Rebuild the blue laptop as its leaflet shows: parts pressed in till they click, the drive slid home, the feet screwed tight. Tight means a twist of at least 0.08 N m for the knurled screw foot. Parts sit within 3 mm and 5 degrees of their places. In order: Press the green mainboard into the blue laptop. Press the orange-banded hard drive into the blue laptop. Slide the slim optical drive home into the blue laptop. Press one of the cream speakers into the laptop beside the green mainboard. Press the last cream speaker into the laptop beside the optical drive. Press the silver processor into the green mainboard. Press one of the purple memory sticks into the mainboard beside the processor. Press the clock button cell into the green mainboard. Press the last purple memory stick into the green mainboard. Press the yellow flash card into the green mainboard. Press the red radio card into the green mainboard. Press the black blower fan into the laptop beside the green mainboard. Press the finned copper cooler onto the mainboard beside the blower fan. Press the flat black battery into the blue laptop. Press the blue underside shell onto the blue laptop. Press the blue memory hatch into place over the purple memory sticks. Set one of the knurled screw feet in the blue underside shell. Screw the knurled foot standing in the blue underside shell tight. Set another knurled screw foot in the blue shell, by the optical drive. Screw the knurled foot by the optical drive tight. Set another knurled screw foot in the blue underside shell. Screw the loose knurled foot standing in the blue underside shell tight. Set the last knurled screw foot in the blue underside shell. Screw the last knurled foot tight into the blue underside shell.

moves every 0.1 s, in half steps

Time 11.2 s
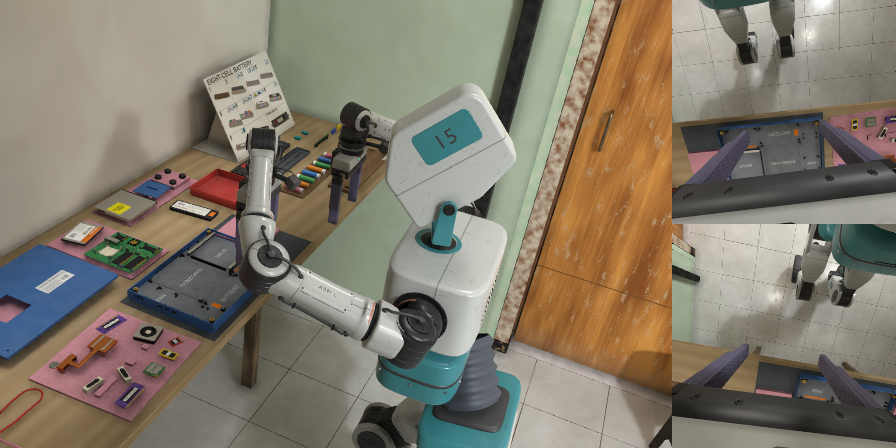C530 R529726658500600500462500407128e581692700 L477721597500600500462500407128e486686530

hold
R500496500 L500496500
R500488500e500488500 L500488500e500488500
R500474500e500474500 L500474500e500474500
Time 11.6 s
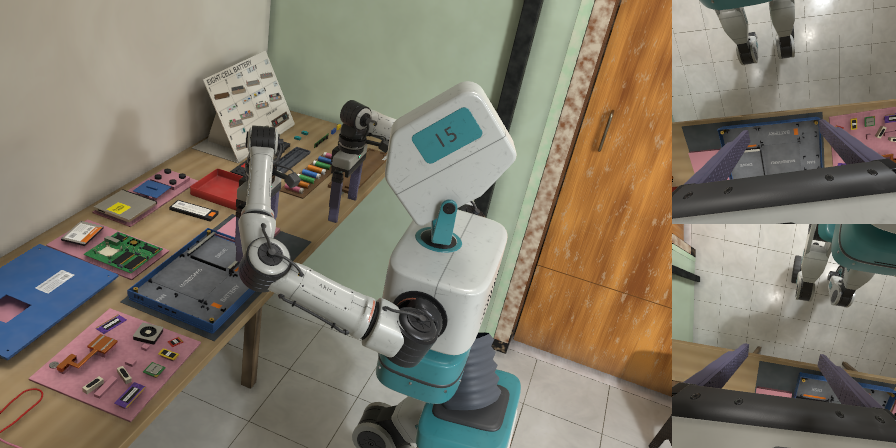C530 R529724658500600500462500407128e581691700 L477719597500600500462500407128e486685530

R500462500e500462500 L500462500e500464500
R500454500e498458499 L500454500e502456501
R500452500e498456499 L500452500e502454501
R500454500e500456500 L500454500e502456501
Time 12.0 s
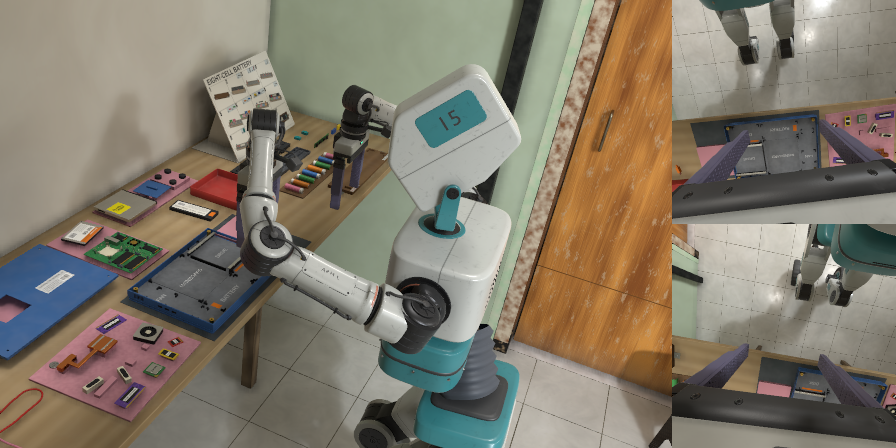C530 R529713658500600500462500407128e581682700 L477709596500600500462500407128e486676530

R500458500e500458500 L500458500e500458500
R500460500e500460500 L500460500e500460500
R500460500e500460500 L500460500e500460500
R500462500e500460500 L500462500e500462500
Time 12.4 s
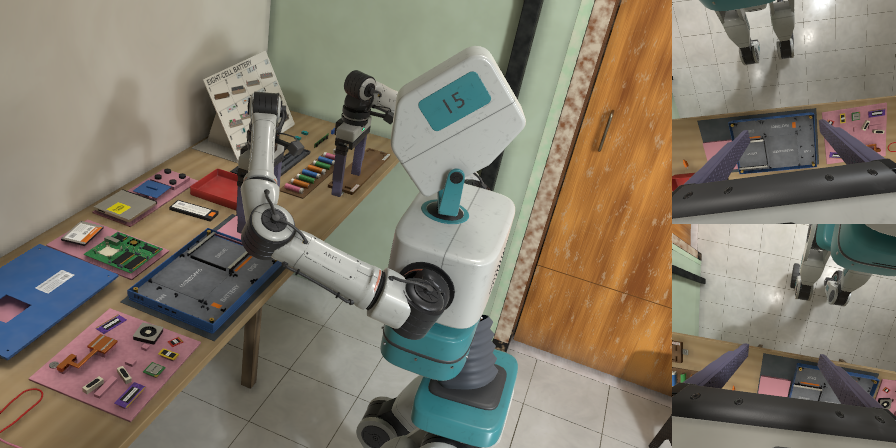C530 R529704658500600500462500407128e581673700 L477700596500600500462500407128e486667530

R500462500e500462500 L500460500e500462500
R500462500e500462500 L500460500e500462500
R500462500e500462500 L500462500e500460500
R500462500e500462500 L500464500e500462500
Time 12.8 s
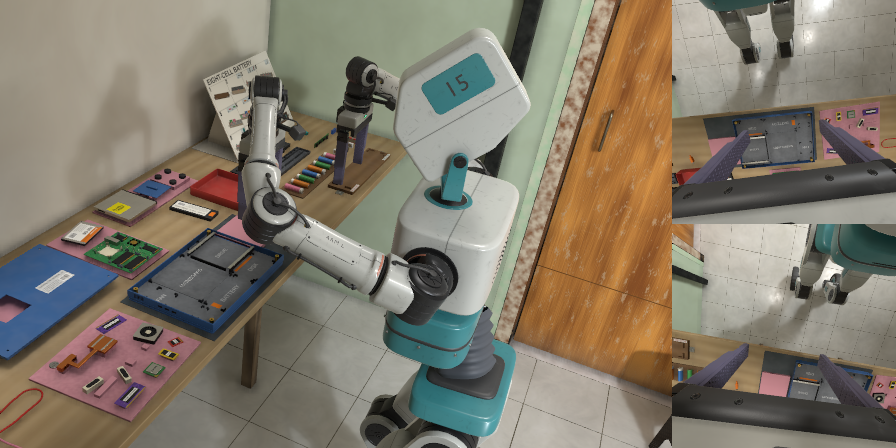C530 R529696658500600500462500407128e581664700 L477691596500600500462500407128e486658530

R500462500e500462500 L500464500e500462500
R500464500e500462500 L500464500e500464500
R500466500e500464500 L500464500e500464500
R500468500e501466502 L500468500e498466499
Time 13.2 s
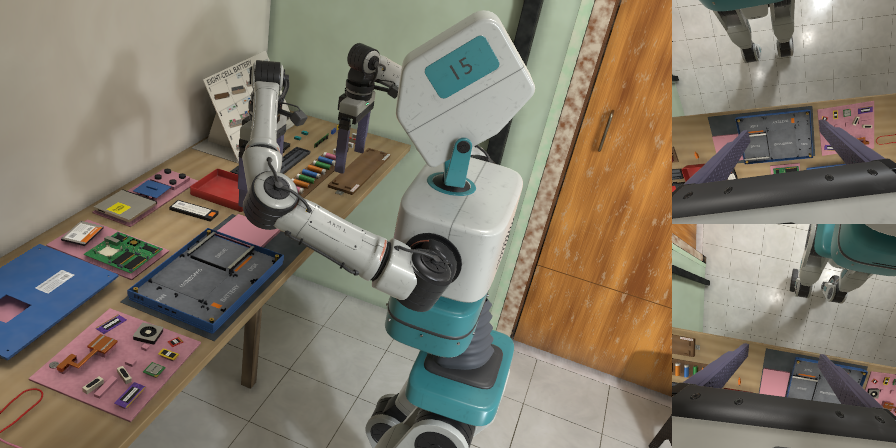C530 R529688658500600500462500407128e581656700 L477683596500600500462500407128e486650530

R500476500e503468503 L500476500e497470497
R500488500 L500488500e497482497
hold
hold
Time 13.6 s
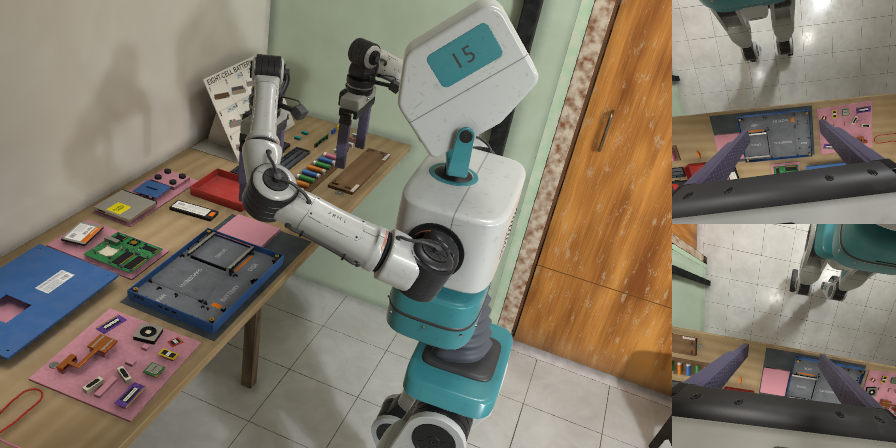C530 R529686658500600500462500407128e581652701 L477681597500600500462500407128e486646529

hold
hold
R491498504503500505500 L500498492501496504500
R478498511505500512500e508494500 L497498482504492509500e501490467
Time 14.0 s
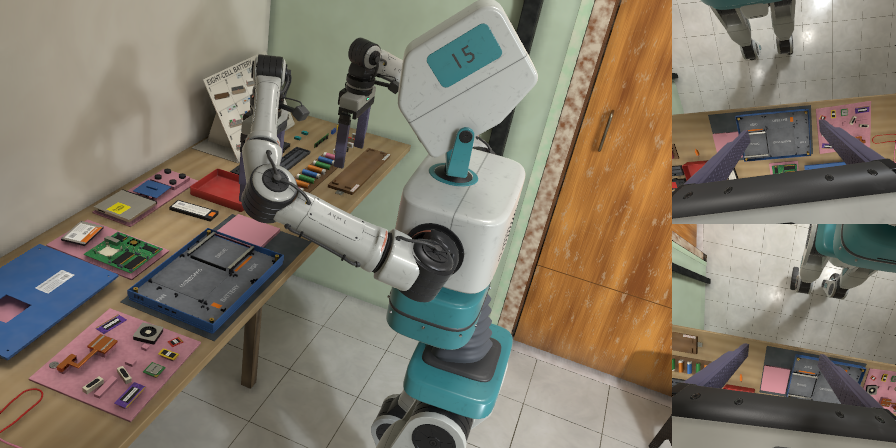C530 R527686659497600501462500407128e581652700 L477681595498600501464500407128e486646528

R466498518507500519500e518488501 L493498471506488514500e502480447
R459498522510500524500e524486502 L492498461505484518500e505474435
R449498528511500530500e526488503 L491500450506478522500e512466425
R442498532512500532500e525500507 L488504445507476527500e520464420
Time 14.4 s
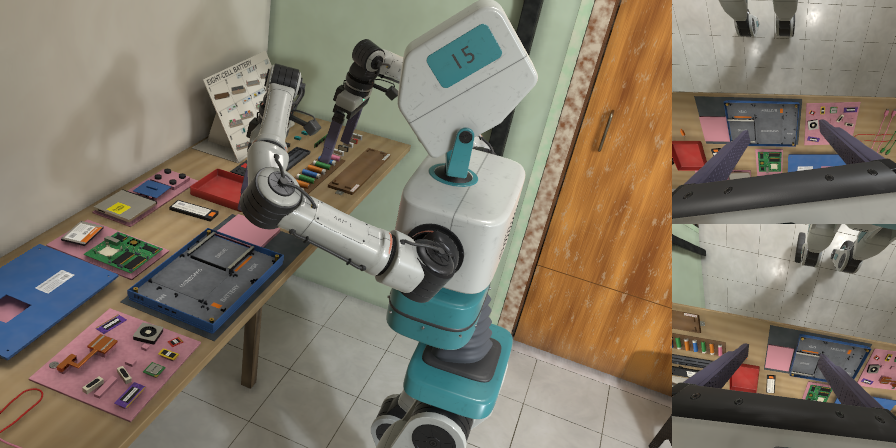C530 R517685664479597509462500407128e586649701 L475681586482598504478500402128e487641515

R444498530512500532500 L490514447506478524500e517480432
R451498526511500528500 L492526454502480521500
R459500520510500524500 L492536467500486515500
R469502516507500519500 L495540480500492508500
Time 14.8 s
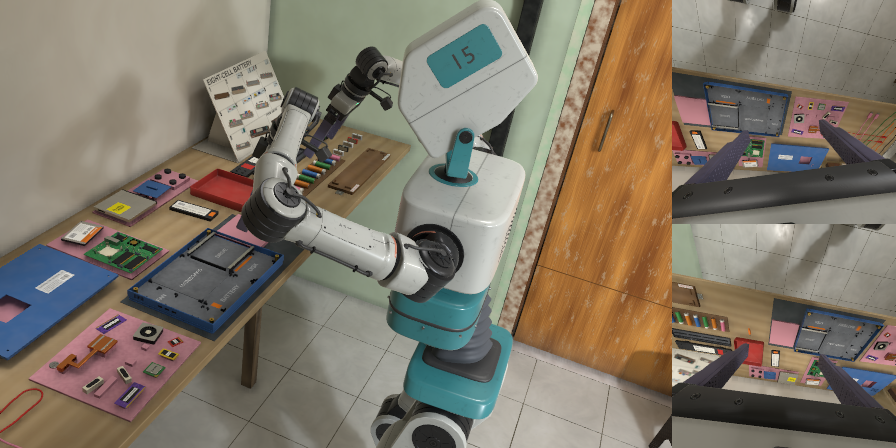C530 R508685670460590516462500407128e589651702 L473687577467594503490500400128e489639503

R478506513505500514500 L499536489
R487508509504500509500 L499524496
R495506503 L500512500500500500500
hold
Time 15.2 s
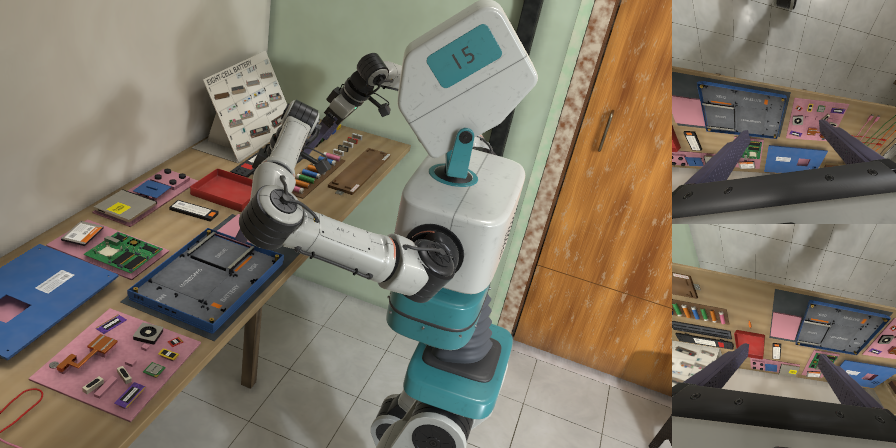C530 R505687671455588518462500407128e590653703 L473692576466594503491500400128e489642501

hold
L500500500
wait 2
B503500502
B512500506
R498500501 B525500512
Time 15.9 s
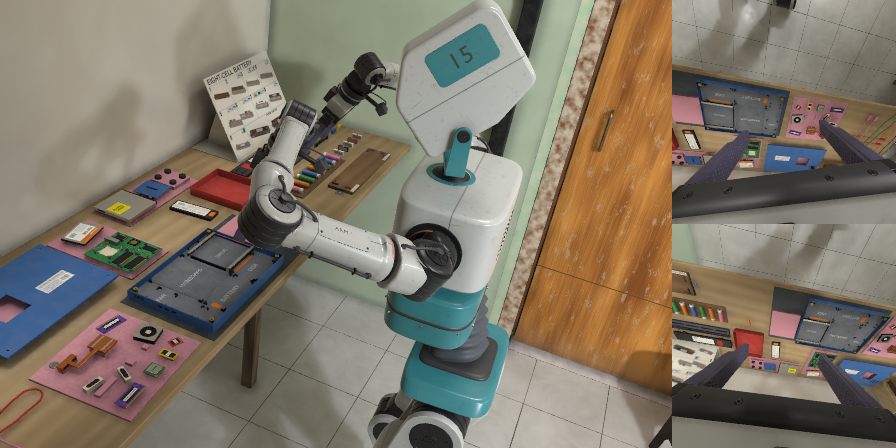C530 R501686671455587518463500407128e588653704 L471692576466594502493500400128e487642501

B538501518
B549501524
R496502499 B556501528
B561502530
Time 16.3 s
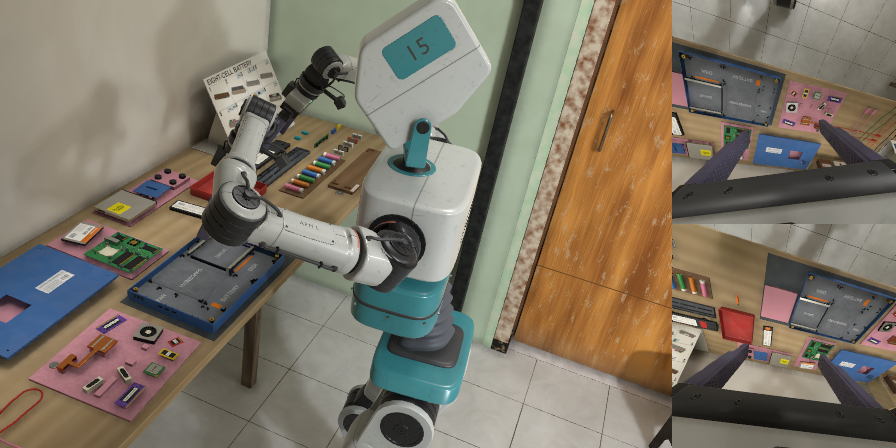C530 R472686672454588514471500404128e559653710 L449692574466594500500500400128e473642501

B562502531
B561502530
L501500498 B556501528
B549501525
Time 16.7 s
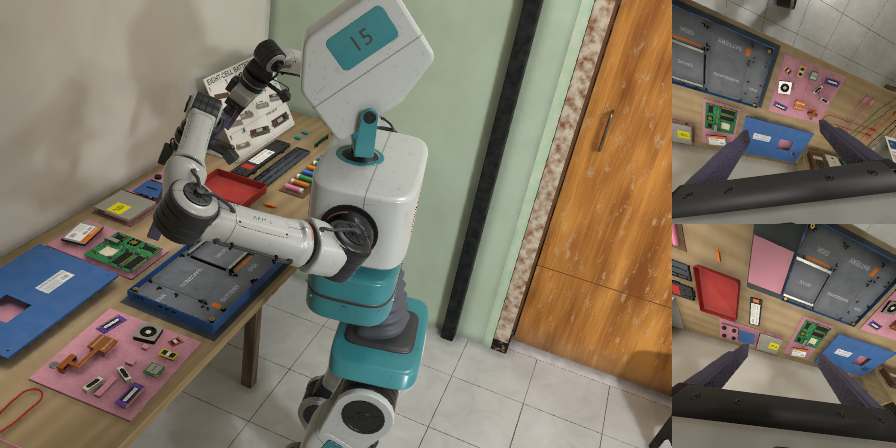C530 R439687669453588510479500402128e521653715 L424692570466594497509500400128e455642499

B540501520
B529501514
L502498501 B516500508
hold
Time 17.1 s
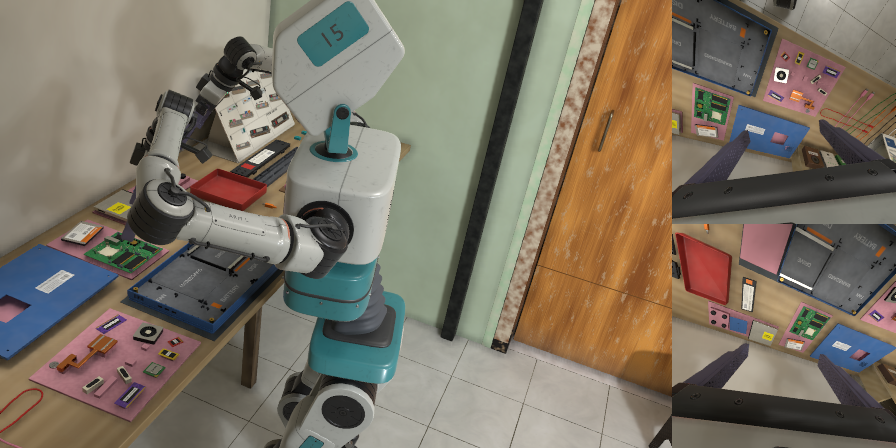C530 R424687667453588508483500401128e502653716 L414692568467594495513500401128e445642497

hold
hold
hold
hold
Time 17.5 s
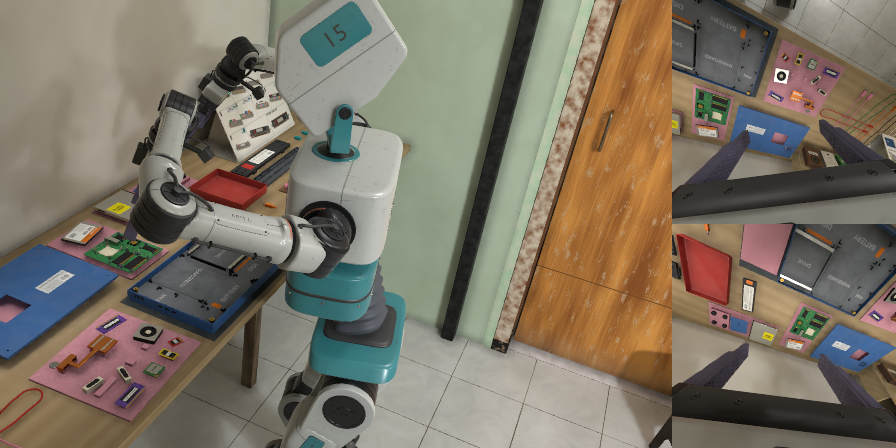C530 R426687667453588508483500401128e502653716 L415692568466594495513500401128e446642497

hold
hold
B500500498
B500500492
B500500484
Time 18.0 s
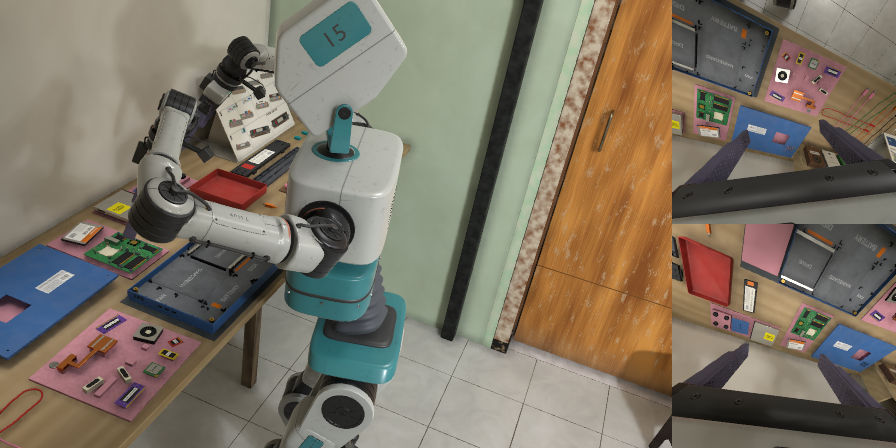C530 R427686669453588509481500402128e503653717 L414692570466594496511500401128e445642498

B500500474
R501500502 L499500502 B500500465
B500500457
B500500449
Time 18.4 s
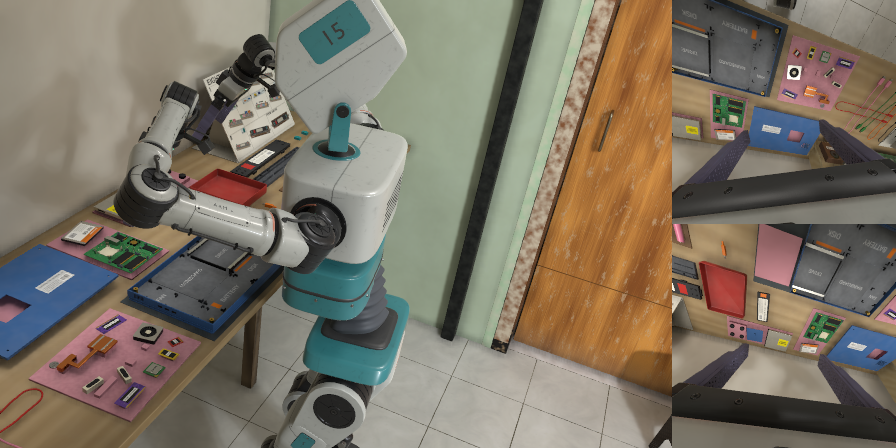C530 R437687681454588514470500405128e517653719 L413692584466594500500500400128e436642508

B500500442
L501500502 B500500436
B500500431
R502500501 B500500426
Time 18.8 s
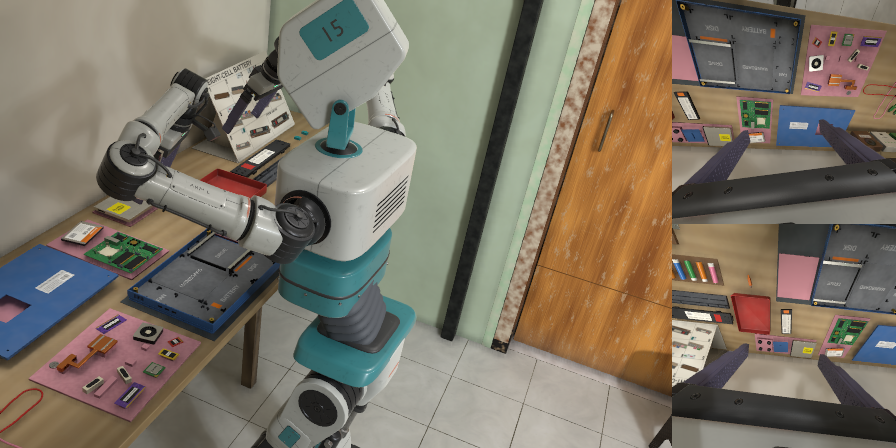C530 R458687698458588523452500412128e543653720 L415692608467594507480500402128e423642528

B500500423
B500500421
B500500420
B500500420
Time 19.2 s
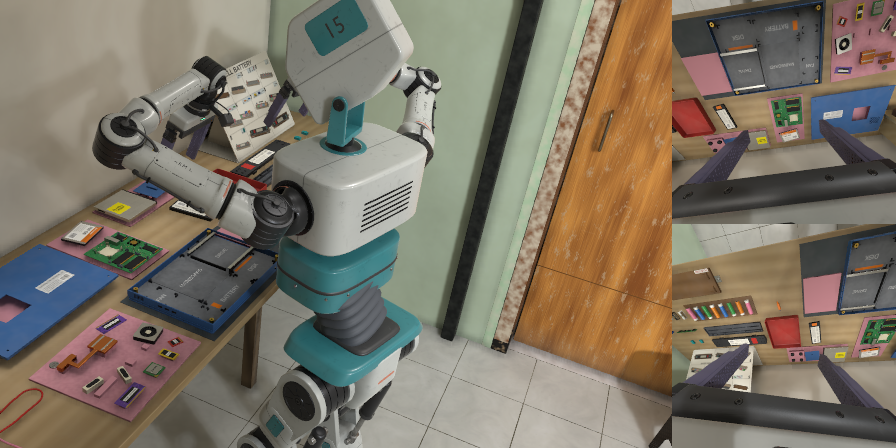C530 R488686713465588533432500427128e575653713 L424692636469594514457500410128e413642556

B500500421
B500500423
B500500426
B500500431
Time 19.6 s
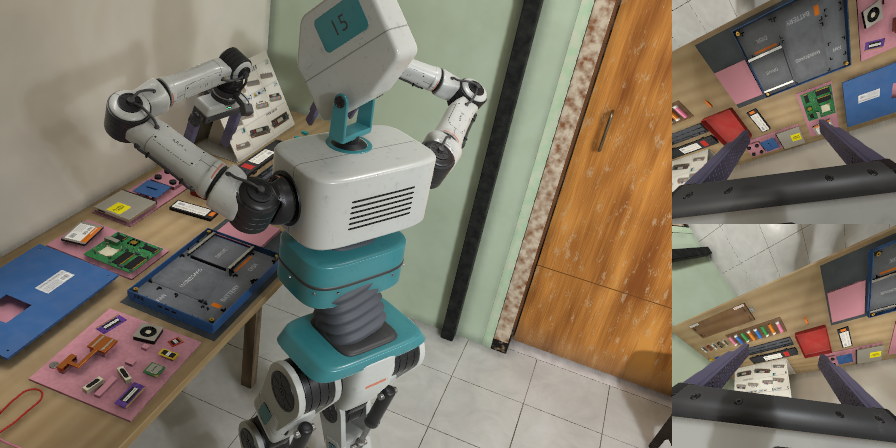C530 R519686720473588540417500444128e604653700 L439692660473594521437500422128e409642585

B500500436
B500500442
B500500448
L498500499 B500500456
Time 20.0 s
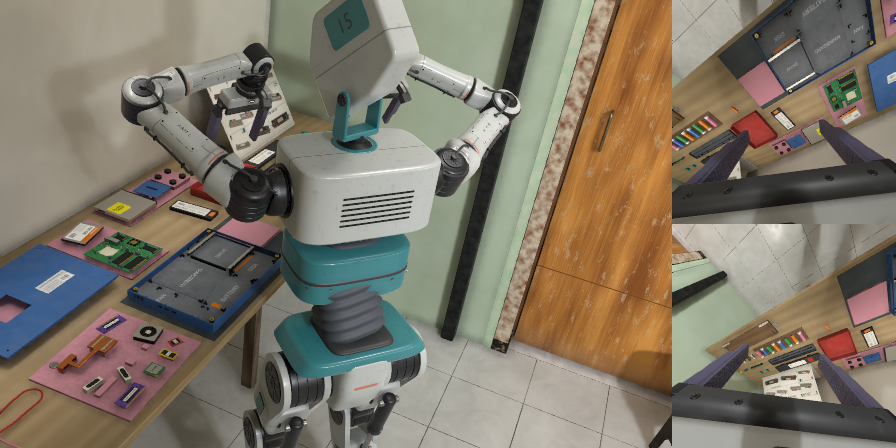C530 R542686720480588544409500460128e624653685 L453692675477594525425500434128e411642608

B500500465
R498500501 B500500473
B500500482
R498500499 L499500498 B500500492
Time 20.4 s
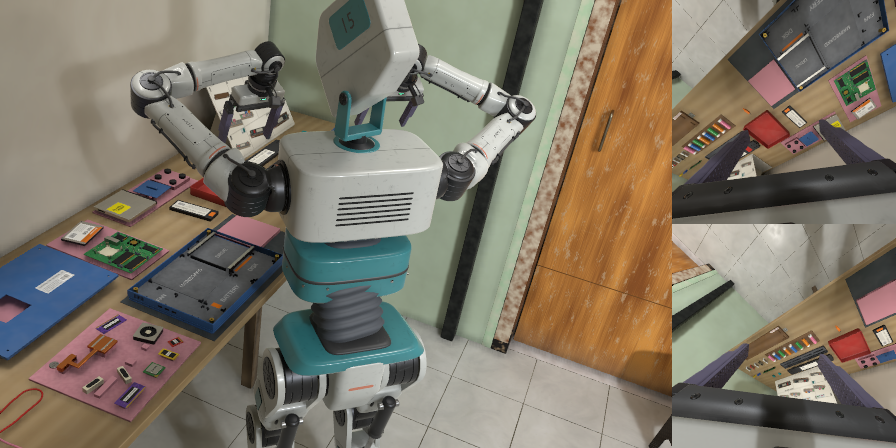C530 R552687719484588545406500466128e632653677 L460692680479594527420500440128e414642618

R498500499
L498500499
hold
hold
hold
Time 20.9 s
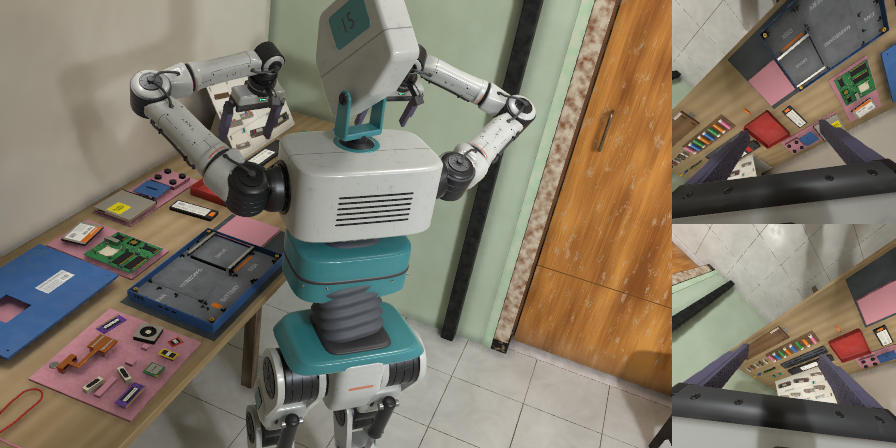C530 R551687719484588545406500466128e632653677 L459692680479594527420500440128e413642618

R513500489496506499500 L485500494498498499500
R531502477490512497500 L466500489497494497460
R549502464483520495500 L446500479495490495460
R564504449477526494500 L429502472493486494460
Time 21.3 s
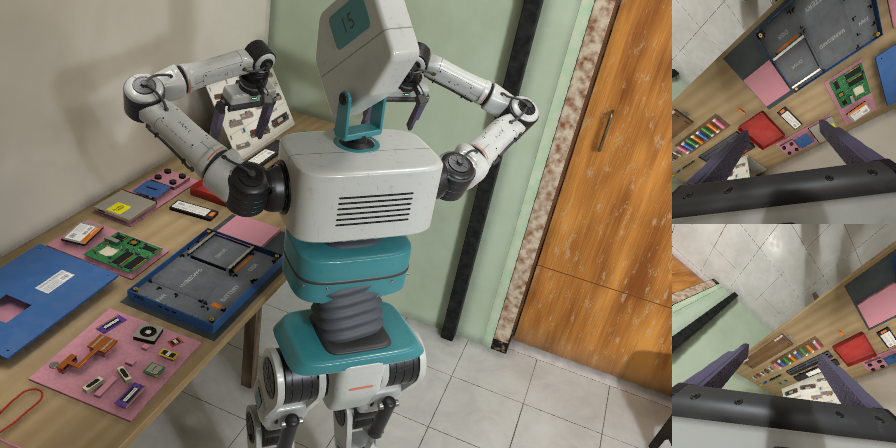C530 R558687715489591540403499475128e634653675 L452692677480595524423500437128e410644614

R582510435471532494500 L410504467491484494500
R593520426466538495500 L396508463490482491460
R595538424466540497500 L389514459490480491460
R588556427467538499500 L387520459490478491460e471526432
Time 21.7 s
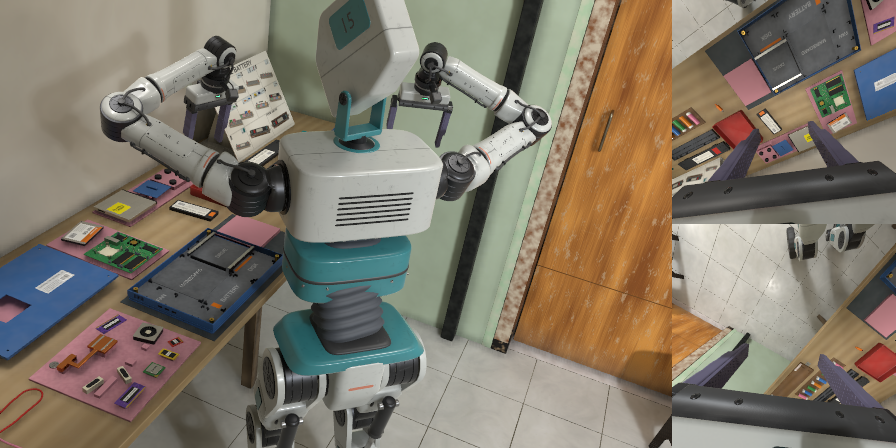C530 R576691700499598520400499502128e643657668 L431694670485598515432501427088e401651600

R575578438471532500500 L388528461490478491460
R557594451477524502500 L392536462490480491460
R538598467483516502500 L396550463490482491460
R524592480490510499500 L402560465492482490476
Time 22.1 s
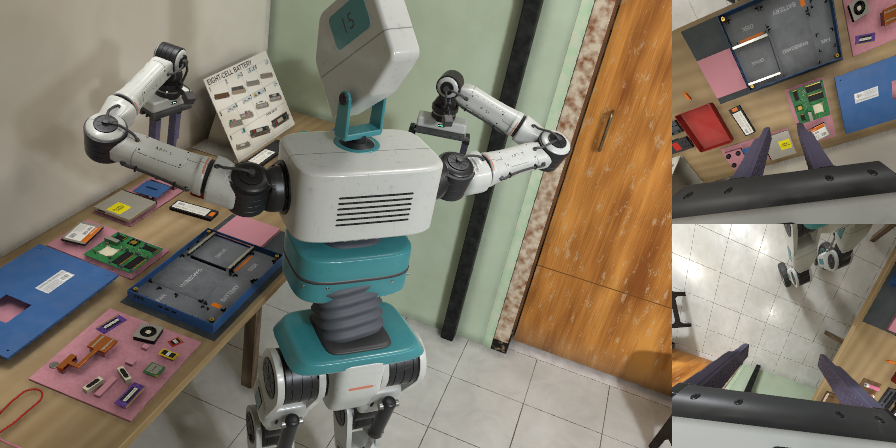C530 R589711689500600503402499521128e653667655 L407702661491599506444500417048e396658587

R511578489496506499500 L409572469494482492500
R504564495498502499500 L417584471496484493500
R502550499 L430596475497488495500
R502538499 L443604480497490495500
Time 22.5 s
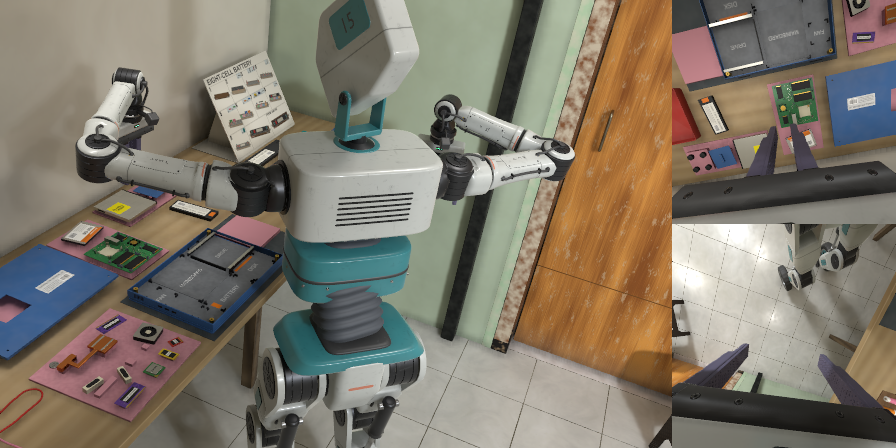C530 R591725687500600500403500523128e656670651 L389720655498600502454500411025e395665580

R500520500 L458608486497492497500e499520489
L469608492499494498500e499518496
R500500500 L481598495501496498500e499516502
L489586495e498520501
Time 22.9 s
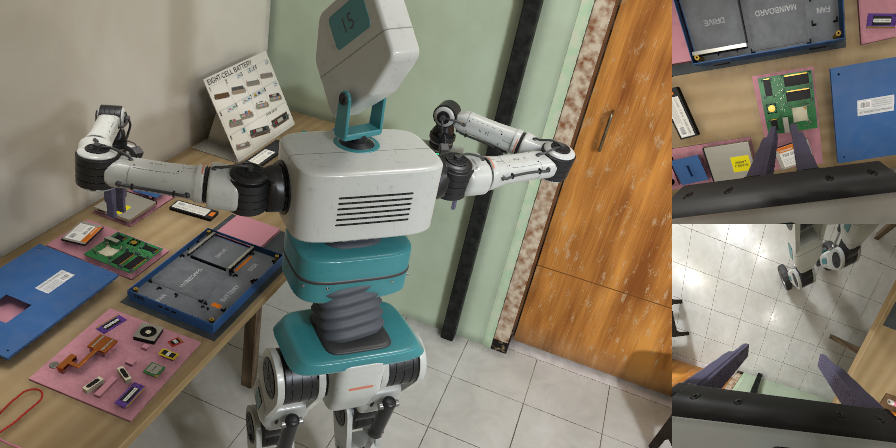C530 R591728687500600500403500523128e656671651 L381744652501600499458500409025e395669579

L494570498e499518504
L498558499
L499540502
L500526500
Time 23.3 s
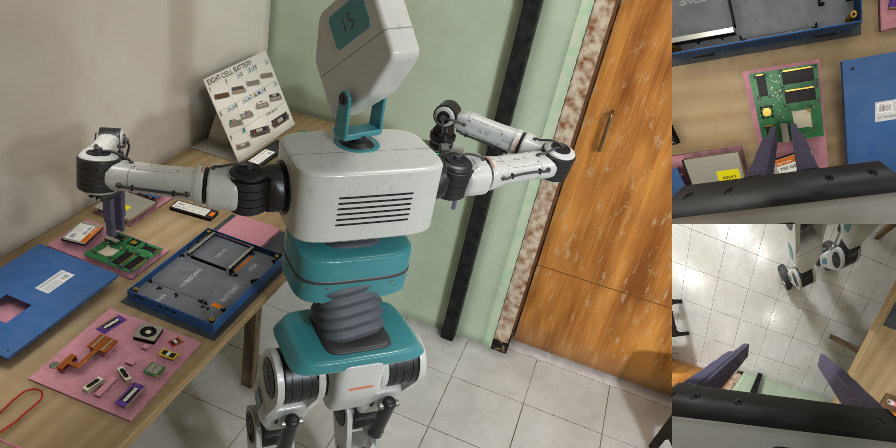C530 R591728687500600500403500523128e656670651 L380757652500600500458500409025e395673580

L500512500
L500504500500498500500
hold
hold
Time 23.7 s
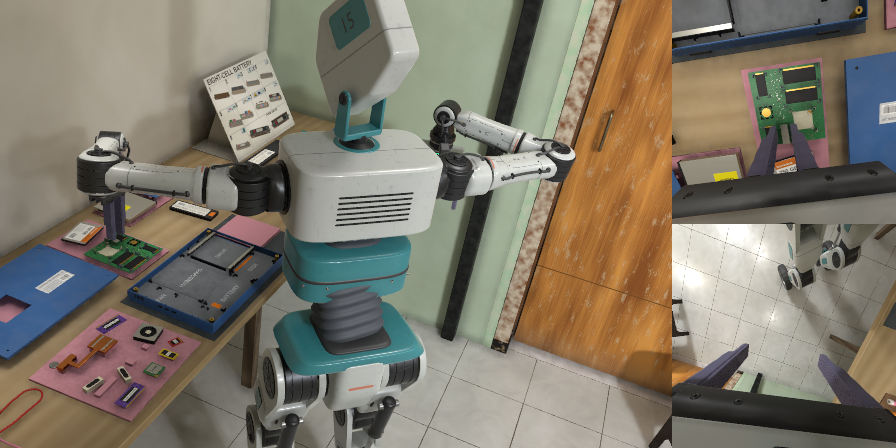C530 R591728687500600500403500523128e656670651 L380758652500600500459500409025e395673581

hold
L500504500
L501512498
L501516498
L500518500
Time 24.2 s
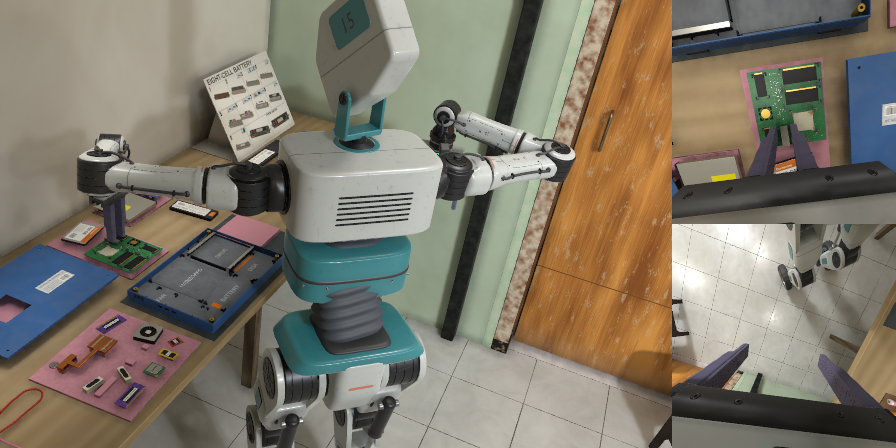C530 R591728687500600500403500523128e656670651 L380760652500600500459500409025e395674581

L500516500
L500512500501500502500
L499506502
L500504500500500500476
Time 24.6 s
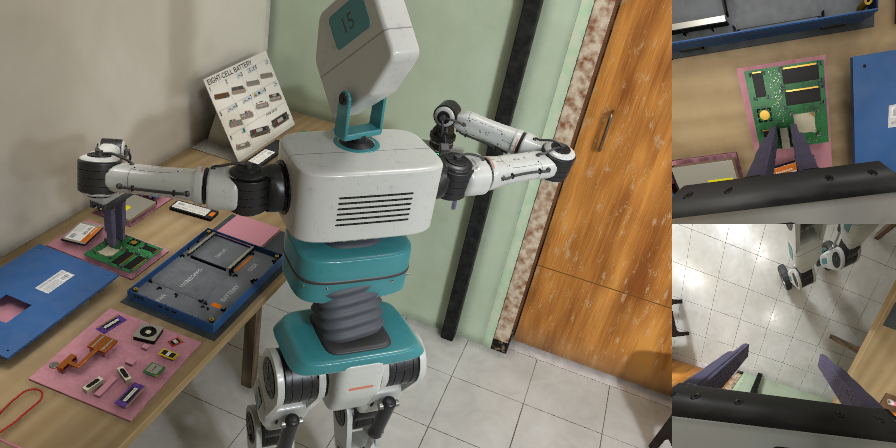C530 R591728687500600500403500523128e656670651 L380763652499600500459500409025e395674581

hold
hold
hold
hold
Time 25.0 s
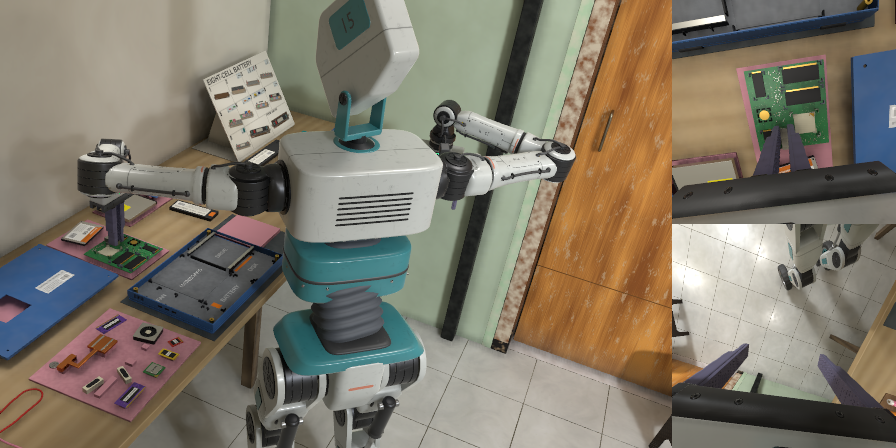C530 R591728687500600500403500523128e656670651 L380763652500600500459500409014e395675581

hold
L500498500
L500484500
L502466499
L514452494
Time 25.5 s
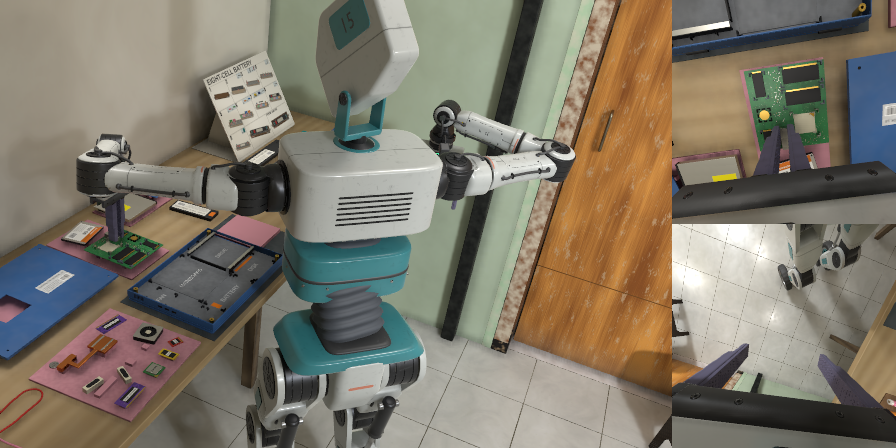C530 R591728687500600500403500523128e656670651 L381759652500600500459500409014e395674580

L529446485
L560460469
L591480454
L605494448
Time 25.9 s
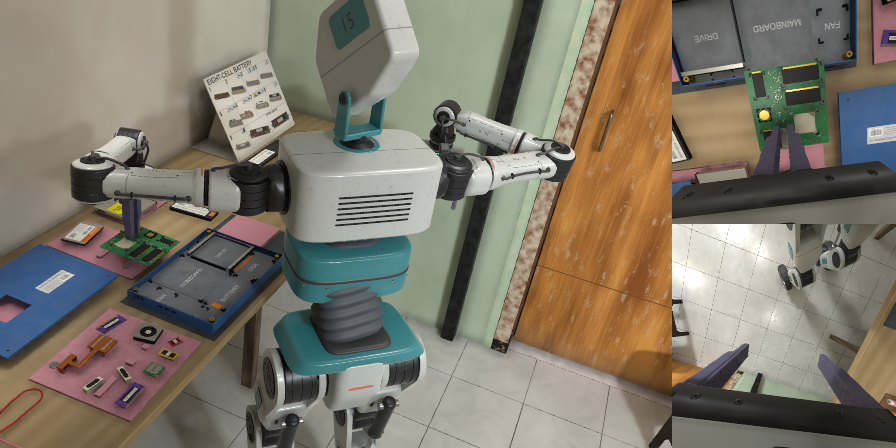C530 R591728687500600500403500523128e656670651 L396752644499600501459500409014e395672571

L608500447499498498500
L605502448
L599500450
L587502455
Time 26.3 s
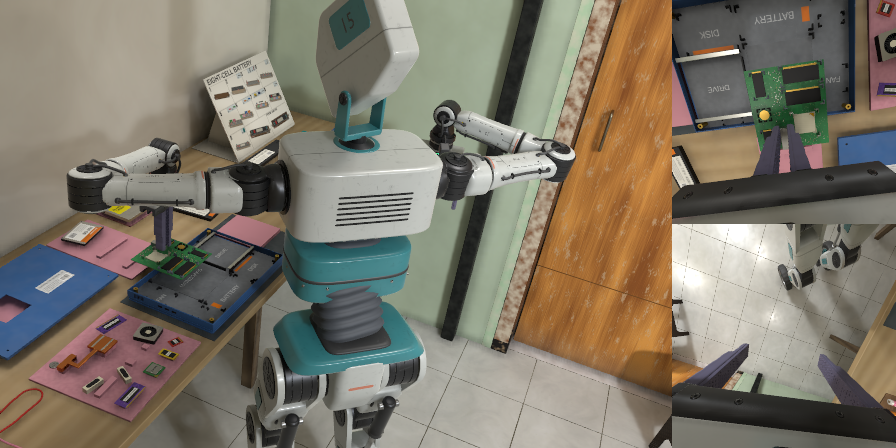C530 R591728687500600500403500523128e656670651 L418752633499600501460500408014e396673562

L575508462
L557518474
L536526483499500498500
L517528490
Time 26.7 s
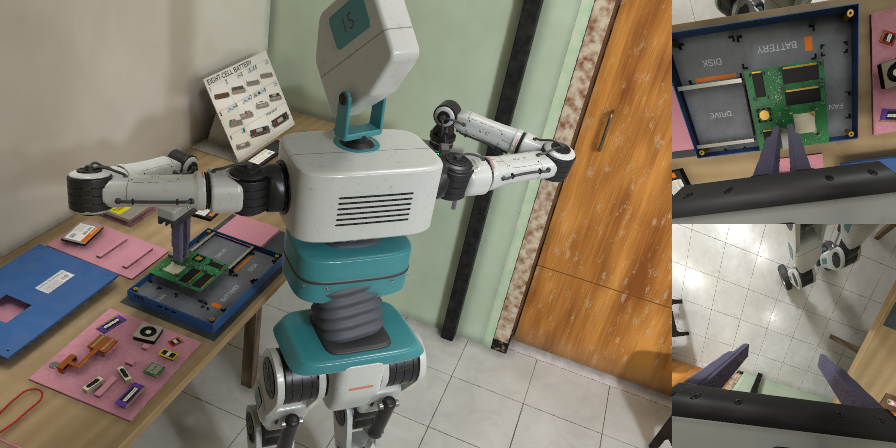C530 R591728687500600500403500523128e656670651 L429756628500600500460500408014e396673562

L507522496
L502512501
hold
L500500500
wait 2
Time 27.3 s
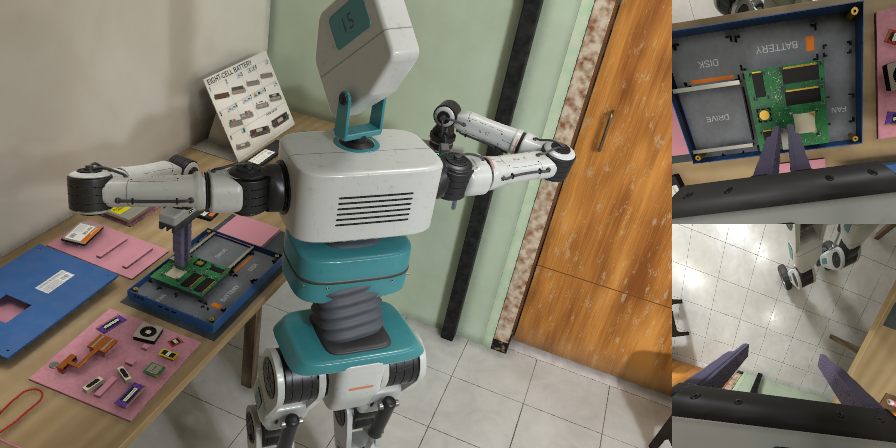C530 R591728687500600500403500523128e656670651 L429758628500600500460500408014e396674562

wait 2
L500502506
L499506512500502500500
L499510510
L499510504
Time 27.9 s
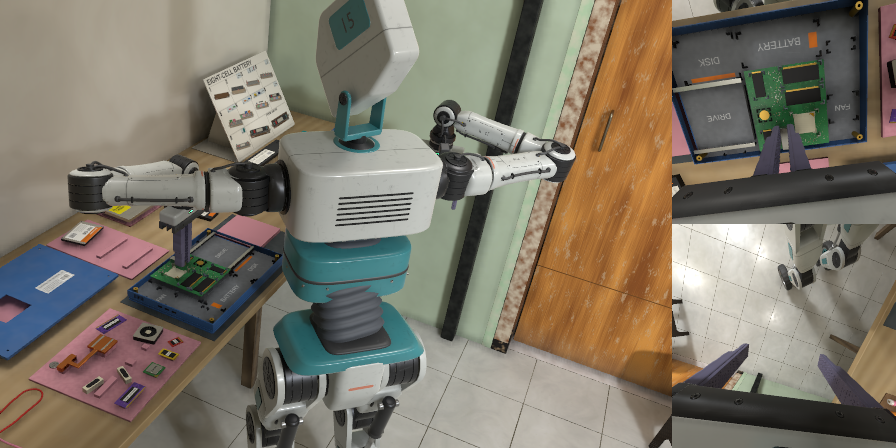C530 R591728687500600500403500523128e656670651 L429760629500600500459500409014e395674564

L500508500
L500508500
L500508500
L500508500
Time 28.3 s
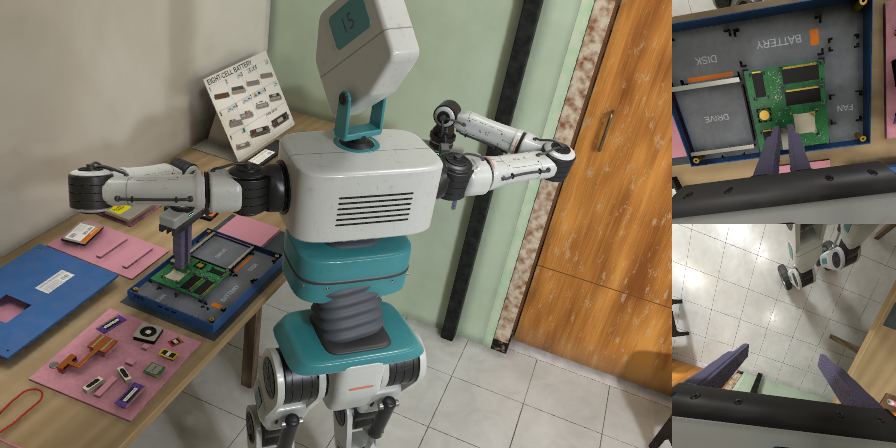C530 R591728687500600500403500523128e656670651 L429762629500600500459500409014e395675565

L500508500
L500506500
L500504500
L500506500
